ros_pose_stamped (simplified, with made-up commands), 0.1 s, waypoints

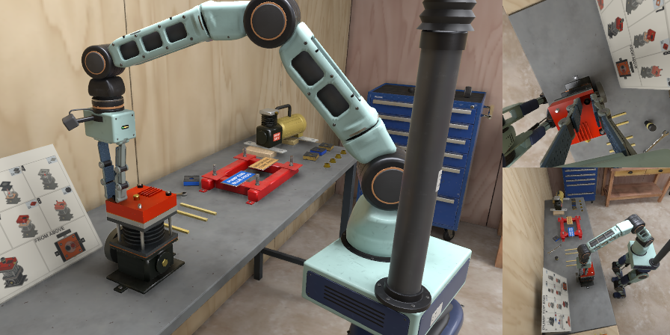R 524 291 223, 1 1 -100, 99 14 1, 23. Base. Camera -294 757 605, 62 -70 -34, -74 -67 2
pose: {position: {x: 0.5236, y: 0.2914, z: 0.2233}, orientation: {x: -0.656, y: -0.755, z: -0.006, w: 0.001}}
gripper: {position: 0.0230}
base: {forward: 0.0000, left: 0.0000, turn_left: 0.000}

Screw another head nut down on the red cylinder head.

pose: {position: {x: 0.5236, y: 0.2914, z: 0.2233}, orientation: {x: -0.355, y: -0.935, z: -0.007, w: -0.003}}
gripper: {position: 0.0224}
base: {forward: -0.0004, left: -0.0003, turn_left: 0.000}
